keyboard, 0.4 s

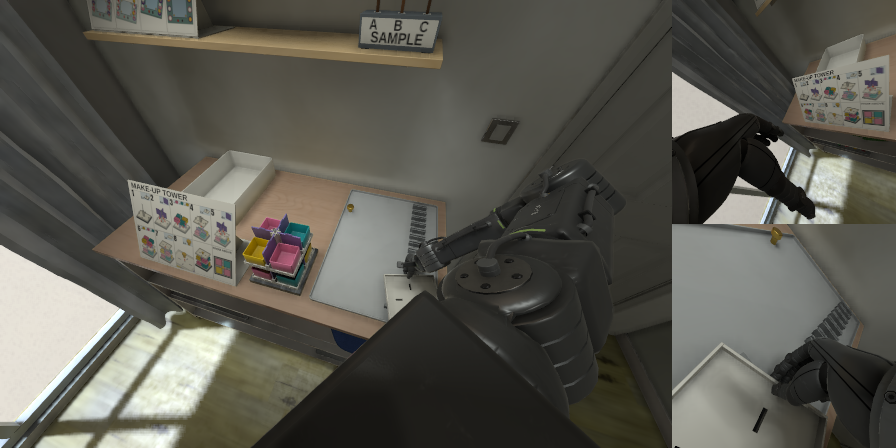R 253 704 378, -1 97 -24, 10 24 96, 0, tips 13 34 104, 23 44 105, 7 46 105, -8 34 54, -18 33 49. L -486 278 116, 0 100 0, 61 0 -79, 81, tips 13 10 103, 18 -89 104, 3 -90 105, -11 -90 102, -24 -88 86. Base. Head -38 49. Camera 743, 0 75 66, 100 0 0

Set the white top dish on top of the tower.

R> d1 r14 thumb 1 4 -5 index -1 -2 -2 middle 0 -3 -3 ring 0 0 -3 little 0 0 -1
